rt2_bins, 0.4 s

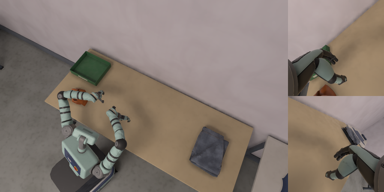R 558 -24 978, 0 0 -100, 65 -76 0, 47, tips 12 9 105, 18 70 105, 4 69 105. L 550 293 1001, -1 0 -100, -84 -55 1, 50, tips 13 -8 104, 18 -70 105, 4 -71 105. Base. Camera 238 -571 2741, 31 31 -90, 72 -69 2

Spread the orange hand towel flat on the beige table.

0 128 129 128 128 128 128 104 128 128 128 128 128 128 128 128 128 128 129 128 128 128 128 98 128 128 128 128 128 128 128 128 128 97 220 120
